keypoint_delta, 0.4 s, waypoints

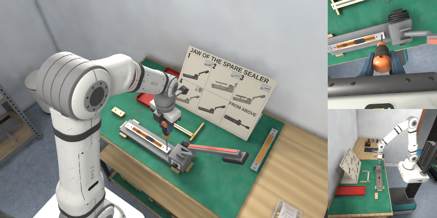R -16 762 519, -1 100 -4, 70 -2 -71, 31. Base. Camera 978, -2 78 62, 100 3 0

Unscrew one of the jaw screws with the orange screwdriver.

R502494498521499507470500499
